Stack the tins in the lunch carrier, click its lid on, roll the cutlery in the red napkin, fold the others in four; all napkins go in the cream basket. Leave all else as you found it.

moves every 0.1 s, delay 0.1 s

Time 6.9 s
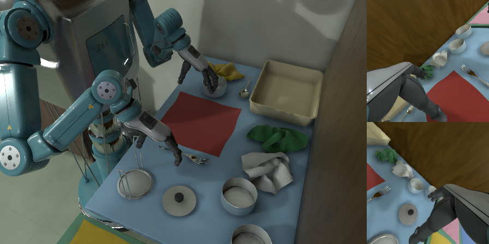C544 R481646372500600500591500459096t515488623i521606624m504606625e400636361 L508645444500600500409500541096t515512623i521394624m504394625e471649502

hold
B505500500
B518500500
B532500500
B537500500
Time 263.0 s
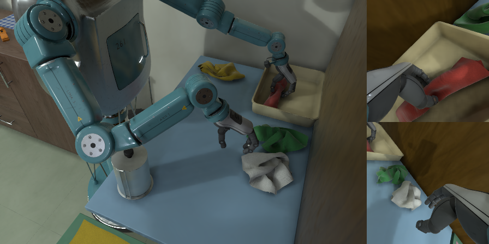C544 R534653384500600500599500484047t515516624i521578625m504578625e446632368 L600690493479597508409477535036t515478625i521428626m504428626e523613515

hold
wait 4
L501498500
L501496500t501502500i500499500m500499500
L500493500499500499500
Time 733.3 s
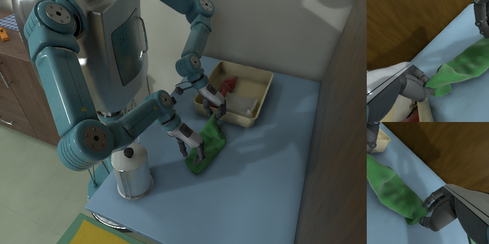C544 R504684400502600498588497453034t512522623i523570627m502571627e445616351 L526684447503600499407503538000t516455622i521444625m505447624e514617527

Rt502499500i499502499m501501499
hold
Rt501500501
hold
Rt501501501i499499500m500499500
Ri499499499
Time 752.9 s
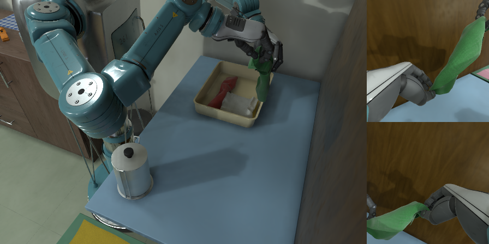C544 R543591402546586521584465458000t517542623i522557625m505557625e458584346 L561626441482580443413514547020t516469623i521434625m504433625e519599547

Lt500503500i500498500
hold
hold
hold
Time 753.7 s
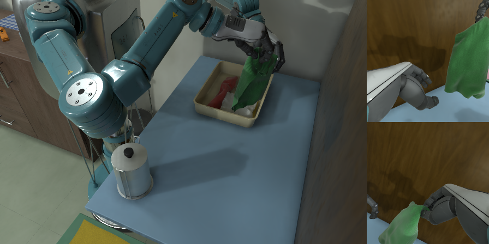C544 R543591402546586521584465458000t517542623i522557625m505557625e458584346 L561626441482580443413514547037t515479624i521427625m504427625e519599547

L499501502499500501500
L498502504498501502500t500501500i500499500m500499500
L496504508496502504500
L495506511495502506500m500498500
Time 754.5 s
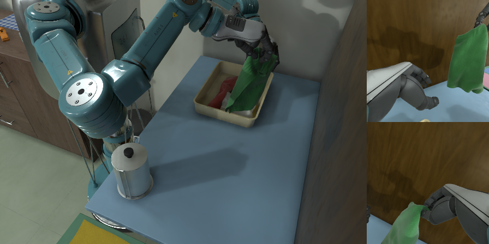C544 R543591402546586521584465458000t517542623i522557625m505557625e458584346 L557629448469569435414509550040t515481624i521426625m504425625e514603555

L496505508496502505500i500499500
L497503505498501503500
L499501502499501501500
hold
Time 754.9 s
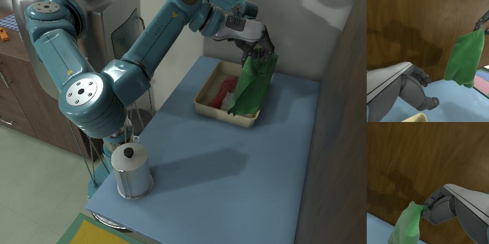C544 R543591402546586521584465458000t517542623i522557625m505557625e458584346 L555631451463564432415507552042t515481624i521425625m504425625e513605557

L500500500
hold
hold
hold
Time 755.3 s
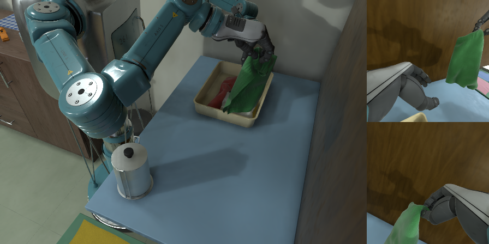C544 R543591402546586521584465458000t517542623i522557625m505557625e458584346 L555631451463564432415507552042t515481624i521425625m504425625e513605557

hold
hold
hold
hold
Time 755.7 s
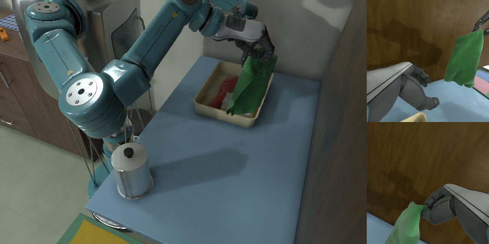C544 R543591402546586521584465458000t517542623i522557625m505557625e458584346 L555631451463564432415507552042t515481624i521425625m504425625e513605557

hold
hold
hold
hold
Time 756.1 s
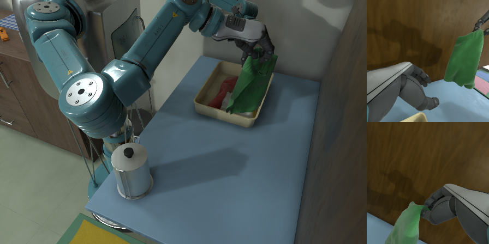C544 R543591402546586521584465458000t517542623i522557625m505557625e458584346 L555631451463564432415507552042t515481624i521425625m504425625e513605557

hold
hold
hold
R498502498500501500500
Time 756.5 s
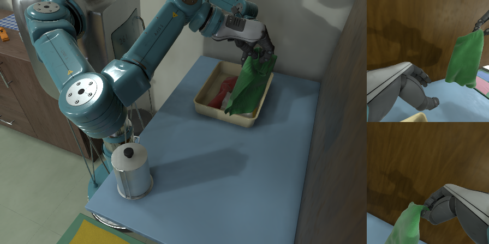C544 R543591402546586521584465458000t517542623i522557625m505557625e458584346 L555631451463564432415507552042t515481624i521425625m504425625e513605557

R495505495500502500500 L500501501501500499500
R491510491500503501500 L499502501502500499500
R486513488501504502500 L499502502503501498500
R483517485501505502500 L500501503503501497500
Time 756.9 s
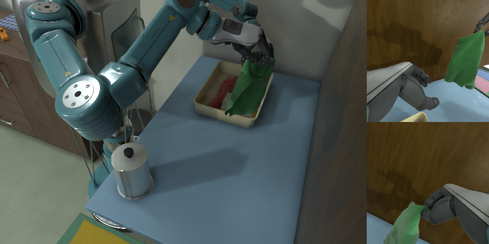C544 R540594399546586520583466455000t517542623i522557625m505557625e454585344 L555632451464565434415507553042t515481624i521425625m504425625e513605557

R481519483500506502500 L500501503504501497500
R480521482500507502500 L499502503504501497500
R480521482500506503500 L499503502504501497500
R480520482500506503500 L500504502504501497500
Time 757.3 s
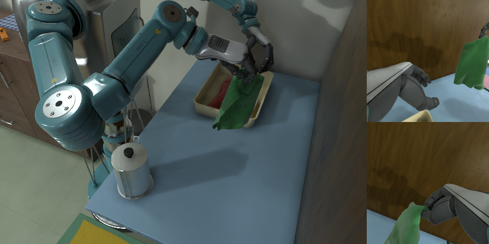C544 R533601393546587517579468448000t517542623i522557625m505557625e447587341 L555632452466570437416508554042t515481624i521425625m504425625e513604558

R481520483501506502500 L500503502504502497500
R483520484501506502500 L499503503504502497500
R484519484500505503500 L499504503504501497500
R485519485500505503500 L499505502504501496500
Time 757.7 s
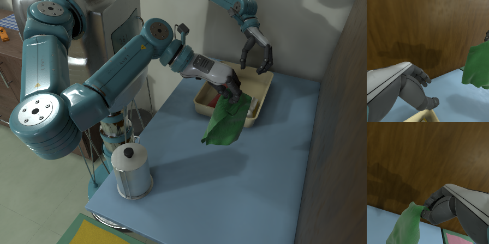C544 R524611384544589513575472440000t517542623i522557625m505557625e435589337 L554634454468576443418508557042t515481624i521425625m504425625e513602558

R485519486501504502500 L500505502504502496500
R485520486501504502500 L500505502504502496500
R486520485501505502500 L500504502503502496500
R487519487501504502500t502523489 L499504503503502497500
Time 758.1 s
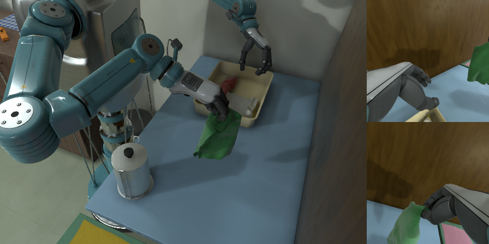C544 R517619378542590511572475435000t517542623i522557625m505558625e427589336 L554636455471580448420509559042t515481624i521425625m504425625e514602558

R488518489500504502500 L500505503504502497500
R490518492500503502500 L500507504504501496500
R494518496501502502500 L500508505504501495500
R498516501e501501500 L500510506504501495500
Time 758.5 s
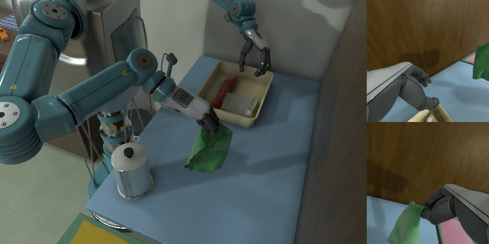C544 R513626374540591510569477432000t517542623i522557625m505558625e422589336 L555639456474584453422510561042t515481624i521425625m504425625e514602558

R501515505501500501500 L501511506504502496500
R502515508 L501510507504501496500e499497503
R502515509501500501500 L501509507504501496500
R502515510501500501500 L500508505503501496500
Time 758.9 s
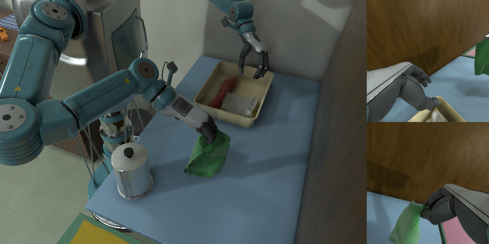C544 R512633375539592511569479431000t517542623i522557625m505558625e424590336 L555643459479588458424512564042t515481624i521425625m504425625e513602559

R503515512 L501506503
R505515514500499501500 L501503502501500499500
R505514516500499502500
R505514517
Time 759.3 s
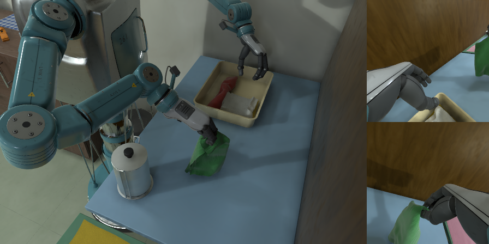C544 R514640381537592512570481431000t517542623i522557625m505558625e429595338 L555646461482590461425513565042t515481624i521425625m504425625e513602560

R505514517500500501500
R505514517
R505514517500500501500
R505514517
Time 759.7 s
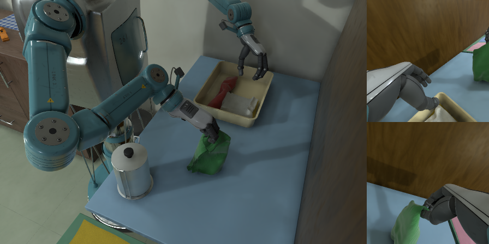C544 R516646388536593512571482432000t517542623i522557625m505558625e436602341 L555646461482590461425513565042t515481624i521425625m504425625e513602560

R505514517501499501500
R505514517501499502500
R505514517
R505514517e516511512
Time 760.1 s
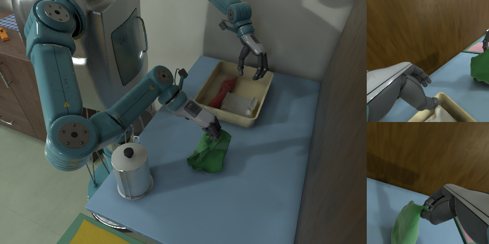C544 R518653396533593513572484432000t517542623i522557625m505558625e444610347 L555646461482590461425513565042t515481624i521425625m504425625e513602560

R505514517500500501500
R505515516
R504516516500499501500 L500500500
R504516516500499501500
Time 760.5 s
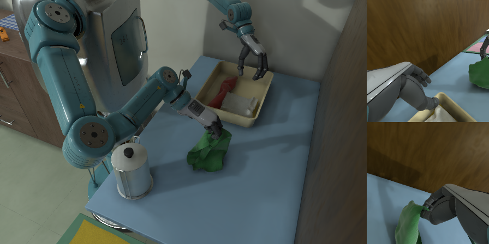C544 R520659403532594513572485432000t517542623i522557625m505558625e449615352 L555646461482590461425513565042t515481624i521425625m504425625e513602560

R505515516500500502500
R505516515
R504516515500499501500
R504516515500499501500
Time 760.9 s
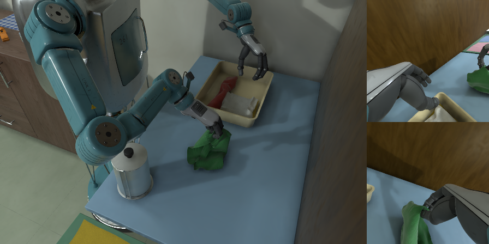C544 R522665409530594513572486432000t517542623i522557625m505557625e452619357 L555646461482590461425513565042t515481624i521425625m504425625e513602560

R504516515
R505516516501500501500e509507514
R505516516501500502500
R505516515
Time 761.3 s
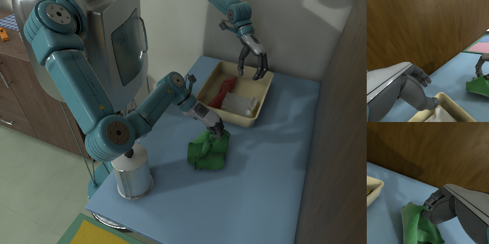C544 R524672416529595514573488433000t517542623i522557625m505557625e456623363 L555646461482590461425513565042t515481624i521425625m504425625e513602560

R504516514500499501500
R504514513500499501500
R504513513500500502500
R503512512
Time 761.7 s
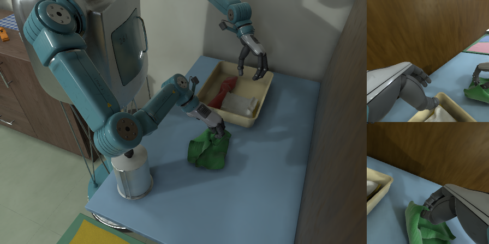C544 R526679422526595514574489433000t517542623i522557625m505557625e458626369 L555646461482590461425513565042t515481624i521425625m504425625e513602560

R503511510499500501500
R503511509499499501500
R503510509
R502509507500500501500e506502508
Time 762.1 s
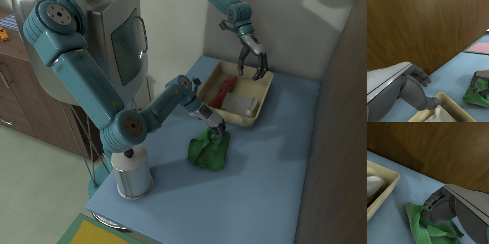C544 R527684427524596513574490434000t517542623i522557625m505557625e460629374 L555646461482590461425513565042t515481624i521425625m504425625e513602560

R502507507
R502505505500500501500
R501503503
hold
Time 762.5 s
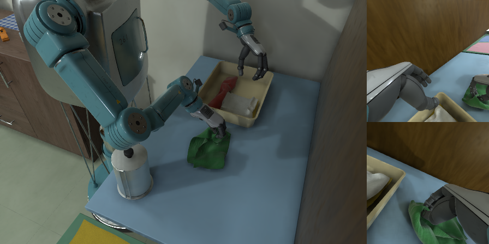C544 R528688430523596513574492434000t517542623i522557625m505557625e462630378 L555646461482590461425513565042t515481624i521425625m504425625e513602560

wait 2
Rt501520491i498486494m500492496
Rt500506497i498496498m500500498
Rt499489501i499508500m499508500
Rt499483502i500512501m499511500
Rt499481502i500514501m499511501
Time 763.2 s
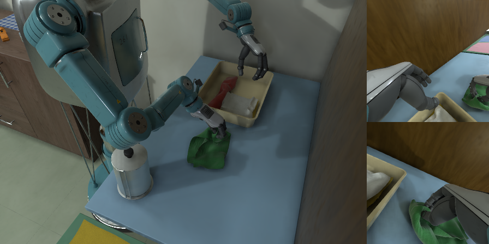C544 R528688430523596513575492434007t516538623i521559624m504561625e462630378 L555646461482590461425513565042t515481624i521425625m504425625e513602560

Rt499489501i500507501m500506500
Rt500496500m500502500
hold
Ri500499500m500499500
hold
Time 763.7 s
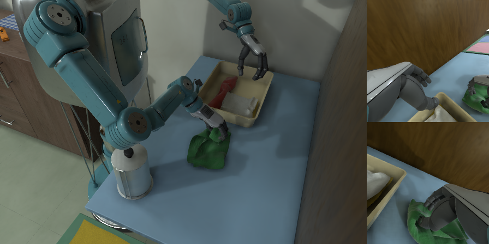C544 R528688430523596513575492434030t515524624i521569626m504569625e462630378 L555646461482590461425513565042t515481624i521425625m504425625e513602560

Rt500501500
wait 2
R500499500
R501497501 Lt500498500i500502500m500502500
R501494502499500500500 Lt500496500m500501500
R501492503 Lt501490498i500506499m500503499
R501489502 Lt500497500i500503500m500503500
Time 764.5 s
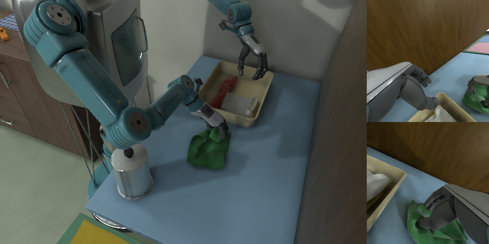C544 R528686430523597513575491434029t515525624i521569626m504569625e463630378 L555646461482590461425513565039t515480624i521426625m504426625e513602560

R501487502500500501500 Lt500494500i500504500
R501485501 L500500500500501500500t499502501i500499501m500500501
R500482499499499501500 L500501500501501499500t500499500i500501500m501500500
R499479496499498501500e505489491 L499501499501501499500t501492498i500506499m500504499
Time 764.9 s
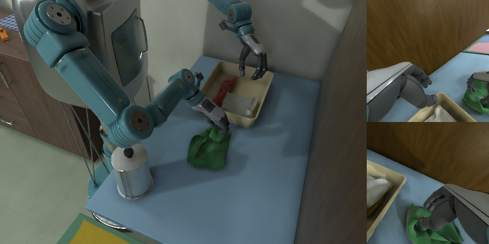C544 R529681431522597513575492434029t515525624i521569626m504569625e464628378 L555646461482590461425513565030t515474624i521430625m504428625e513602560

R499477494499497501500 L498501498501501499500t500499500i500501500m500501500
R499475493499497501500 L498502498501502499500t500496500i500503500m500502500
R498475492499497501500 L498503498501502499500t499505502i500498501
R496476488498497501500 L497503495502503498500t500504501
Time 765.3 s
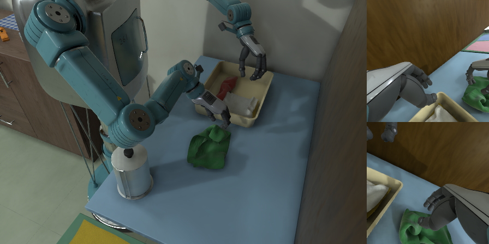C544 R528670428520597512577492437029t515525624i521569626m504569625e466623372 L555647461482591463427513567025t516471624i521433625m504430625e513602559

R494479483498496500500 L495504491502504498500
R492482477499495500500 L492506487503505498500
R491484473499495501500e486483471 L489508484504506497500
R489485469499495501500e482481469 L488508481504507496500
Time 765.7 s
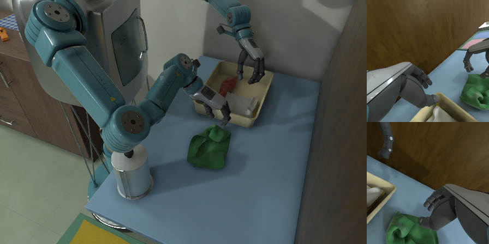C544 R526662422519598511581491442029t515525624i521569626m504569625e463619365 L552649457483593467431512571029t515475625i521432626m504431625e514603557

R488486468499495500500e477481469 L487509480505508497500
R488487467499495500500e474480470 L487509480505508497500
R489487467499495500500 L487509479504507496500
R488488466499495500500 L487510479504507496500
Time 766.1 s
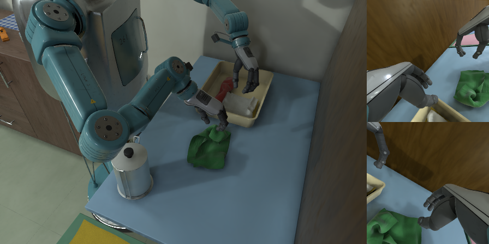C544 R521656408518598511585490448029t515525624i521569626m504569625e454611352 L547652449484596475440511579029t515475625i521432626m504431625e517604549

R488490466499494500500 L486509479505508496500
R488493465499494501500 L485509478504508496500
R489496465500495501500 L484509477504508496500
R489498464500495500500 L483510476504509496500e503500475
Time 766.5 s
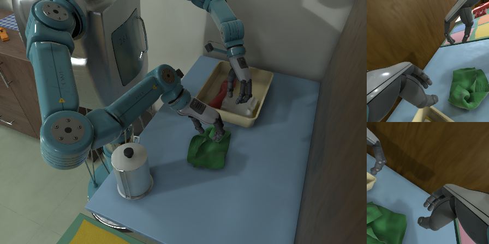C544 R516651393517598511589489456029t515525624i521569626m504569625e439602342 L541656440488598483450509586029t515475625i521432626m504431625e518606540

R488500464500494500500 L483510475504509495500
R488500464500494500500 L482510475504509495500t500499500
R489500464500495500500 L482510476504509496500
R490500467500495500500 L484509478503508496500
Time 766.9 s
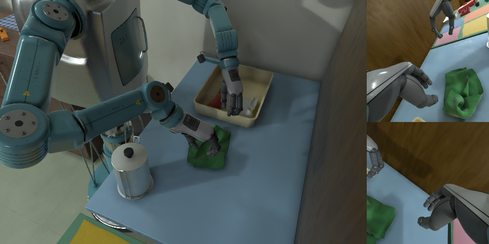C544 R510651376516598512593490464029t515525624i521569626m504569625e420590336 L533661429493599492464505593029t515475625i521432626m504431625e519607526

R492500472500495500500 L486507481502506496500
R494500481500497500500 L490505487502504497500
R496500489 L494503493501503499500
R498500494500499500500 L498502497
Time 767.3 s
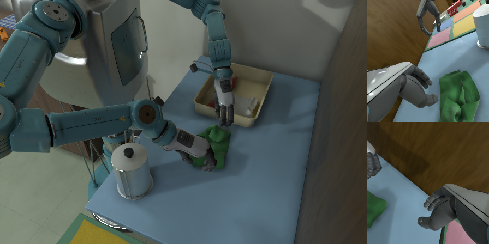C544 R507651366515598513595489470029t515525624i521569626m504569625e414586335 L528664422497600495472504596028t515475625i521432626m504431625e518607519

hold
hold
hold
L498501498501499499500
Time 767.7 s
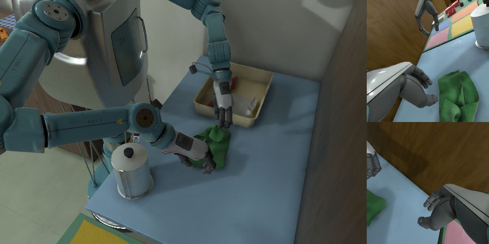C544 R506651365515598513595489471029t515525624i521569626m504569625e412585335 L528665421497600495473504596028t516475625i521432626m504431625e518608519

L496503496501497499500t500501500
L493505492500494500500
L491508489500492500500i500499500
L488511486501490499500
